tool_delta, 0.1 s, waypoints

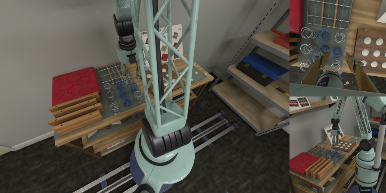R -88 542 546, 0 100 0, 90 0 44, 72. Base. Head -58 54. Camera 687, 0 81 59, 100 0 0

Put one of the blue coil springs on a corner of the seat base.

R493500515 B500500500 E501500
